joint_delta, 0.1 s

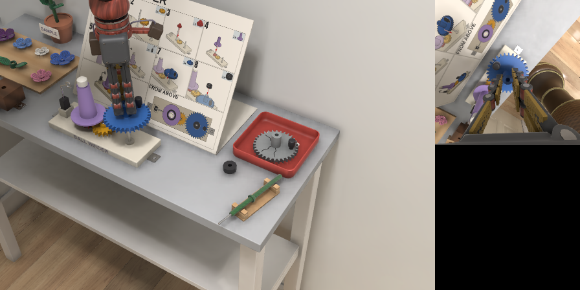R joints 16 21 31 87 -1 41 -135, 595 -166 134, -1 -1 -100, -87 -49 1, 20. Torso joints 254. Base. Camera -198 -692 873, 68 27 -68, 37 -93 0

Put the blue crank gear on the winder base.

R497505504500506490499490 B500500500
